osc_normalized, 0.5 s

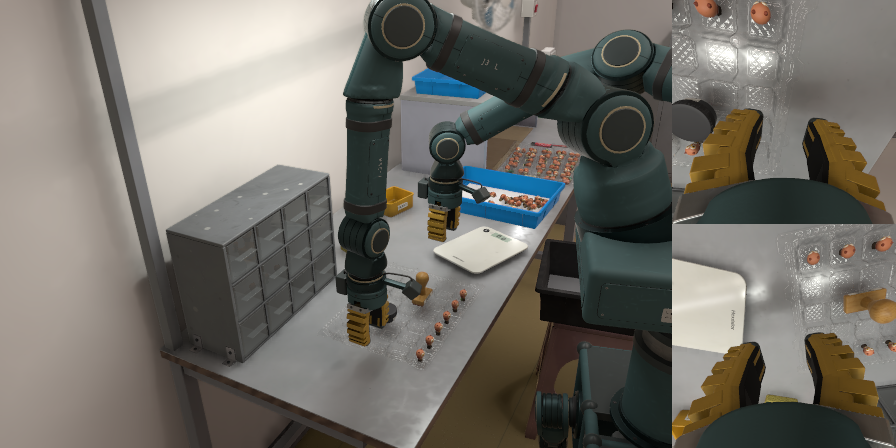R 201 447 133, 0 1 -100, -96 27 0, 38. L -86 541 69, 0 0 -100, -96 27 0, 38. Camera -941 292 741, 84 29 -45, 30 -95 -7

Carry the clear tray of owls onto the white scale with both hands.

[-0.059, 0.085, -0.370, 0.000, 0.000, 0.000, 0.15, 0.001, -0.002, 0.003, 0.002, 0.002, 0.014, 0.15]
